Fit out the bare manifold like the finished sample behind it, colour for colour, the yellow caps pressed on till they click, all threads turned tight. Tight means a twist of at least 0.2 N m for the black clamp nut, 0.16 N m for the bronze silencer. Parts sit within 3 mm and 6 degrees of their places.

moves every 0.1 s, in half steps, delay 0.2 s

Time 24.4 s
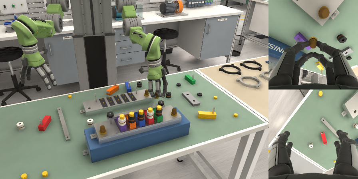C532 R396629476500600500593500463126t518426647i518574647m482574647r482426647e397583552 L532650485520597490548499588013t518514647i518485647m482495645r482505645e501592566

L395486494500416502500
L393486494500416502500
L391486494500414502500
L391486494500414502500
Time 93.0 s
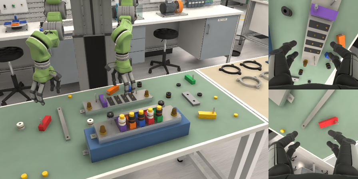C532 R407641468492600505459501409084t518450646i518549647m482549647r482450647e401591539 L491644493500600500444500583093t518555646i518446647m482446647r482554647e494576571

R483528465496478494500 L603470533502470500500
R495520490496492498500 L603470533500470500500
R500512502 L601472535500470498500
L599472533502470498500
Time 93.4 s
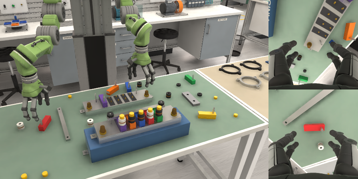C532 R400649452500600501489501401092t518446646i518554647m482554646r482446647e398591528 L512638500500600500427500568093t518555646i518446647m482446647r482554647e498577576

R500500502 L586474528502474498500
L574478523500478498500
L551484516500484498500
R500500502 L531488512502490498500
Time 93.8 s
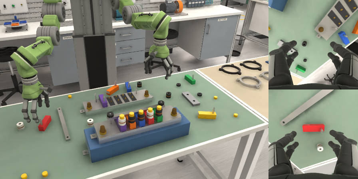C532 R400652451500600500491500400092t518446646i518554647m482554646r482446647e398592529 L536631507500600501413499548093t518555646i518446647m482446647r482554647e502577575

L515494507
hold
hold
hold
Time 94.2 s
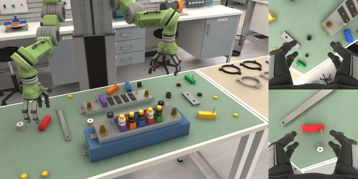C532 R400652451500600500491500400092t518446646i518554647m482554646r482446647e398592529 L544629509500600501409500541093t518555646i518446647m482446647r482554647e505576574

R498514502
R498530502
R498544502500500498500
R498548500
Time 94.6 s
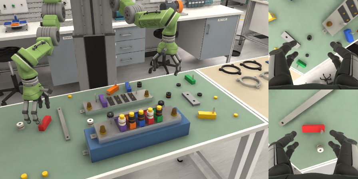C532 R400654452500600500491500400092t518446646i518554647m482554646r482446647e398593529 L544629509500600501409500541093t518555646i518446647m482446647r482554647e505576574

R498538502
R498522502
R500510502
R500504502
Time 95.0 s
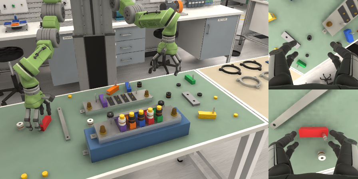C532 R400663451500600500491500400092t518446646i518554647m482554646r482446647e398595528 L544629509500600501409500541093t518555646i518446647m482446647r482554647e505576574

R500500502
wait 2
Rt500507500i500490500
hold
Ri500491500
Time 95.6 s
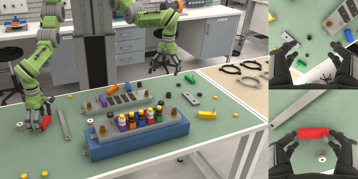C532 R400664451501600500491500400092t518446646i518554647m482554646r482446647e398595528 L544629509500600501409500541093t518555646i518446647m482446647r482554647e505576574

Ri500494500
Rt500502500i500494499
Rt500505500i500491499
Rt501507500i500490499
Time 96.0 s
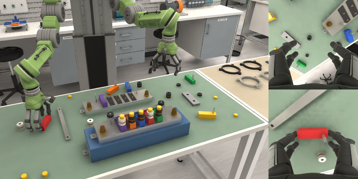C532 R400664451501600500491500400078t518452646i518546647m482554646r482446647e398595529 L544629509500600501409500541093t518555646i518446647m482446647r482554647e505576574

Rt501510500i500489499
Rt501511500
Rt500512500i500488500
hold
